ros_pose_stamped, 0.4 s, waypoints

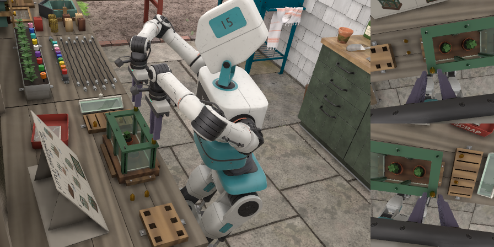R 393 -139 204, 1 0 -100, 16 -99 0, 30. L 355 88 204, 0 0 -100, 16 -99 0, 29. Base. Camera 614 1207 1079, -26 -77 -58, -96 24 11
right_pose: {position: {x: 0.3935, y: -0.1387, z: 0.2041}, orientation: {x: 0.997, y: 0.080, z: 0.003, w: 0.000}}
right_gripper: {position: 0.0298}
left_pose: {position: {x: 0.3555, y: 0.0883, z: 0.2042}, orientation: {x: -0.997, y: -0.082, z: 0.002, w: 0.000}}
left_gripper: {position: 0.0289}
base: {forward: 0.0000, left: 0.0000, turn_left: 0.000}

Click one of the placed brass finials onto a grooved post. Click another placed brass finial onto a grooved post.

right_pose: {position: {x: 0.3935, y: -0.1389, z: 0.2040}, orientation: {x: 0.997, y: 0.081, z: 0.002, w: -0.001}}
right_gripper: {position: 0.0000}
left_pose: {position: {x: 0.3558, y: 0.0883, z: 0.2042}, orientation: {x: -0.997, y: -0.083, z: 0.002, w: 0.000}}
left_gripper: {position: 0.0000}
